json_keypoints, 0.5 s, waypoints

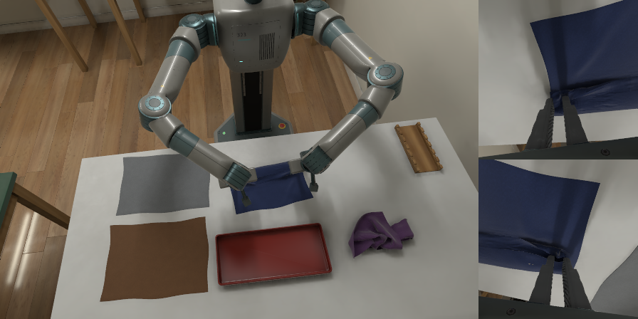R 605 -141 890, -42 0 -91, 9 -100 -4, 15. L 582 109 889, -42 0 -91, 9 -100 -4, 16. Base. Camera 1136 -133 1934, -51 1 -86, 11 99 -6
{"right": {"points": [655.1, -140.2, 998.4, 603.0, -122.9, 890.2, 606.1, -158.2, 888.9]}, "left": {"points": [632.3, 109.1, 997.6, 583.4, 91.1, 888.0, 580.4, 127.1, 889.4]}, "base": [0.0, 0.0, 0.000]}

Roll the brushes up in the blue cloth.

{"right": {"points": [659.0, -144.9, 1013.3, 608.2, -123.6, 904.5, 611.9, -165.9, 902.9]}, "left": {"points": [635.0, 115.1, 1012.7, 588.2, 94.7, 902.3, 584.8, 134.7, 903.7]}, "base": [0.0, -0.1, 0.000]}
